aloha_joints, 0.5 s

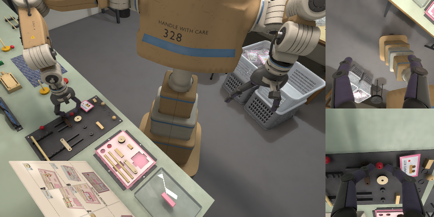R joints 91 69 -120 104 -60 -7 -19, 302 -456 23, 0 1 -100, -78 62 0, 24, tips 0 -21 146, 0 20 147. L joints 142 33 -118 129 -65 34 -87, 299 231 290, 0 0 -100, 0 -100 0, 126, tips 0 75 146, 0 -74 147. Torso joints 535. Base. Camera 748 -13 757, -61 -5 -79, -18 98 8
[2.478, 0.574, -2.056, 2.248, -1.142, 0.594, -1.522, 1.00, 0.000, 0.075, 0.146, 0.000, -0.074, 0.147, 1.585, 1.206, -2.101, 1.812, -1.047, -0.120, -0.323, 0.19, 0.000, -0.021, 0.146, 0.000, 0.020, 0.147, 0.535, 0.000, 0.000, 0.000]

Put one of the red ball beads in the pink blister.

[2.478, 0.574, -2.056, 2.248, -1.142, 0.594, -1.522, 1.00, 0.000, 0.075, 0.146, 0.000, -0.074, 0.147, 1.560, 1.200, -2.105, 1.794, -1.018, -0.127, -0.335, 0.20, 0.000, -0.020, 0.146, 0.000, 0.020, 0.147, 0.535, 0.000, 0.000, 0.000]
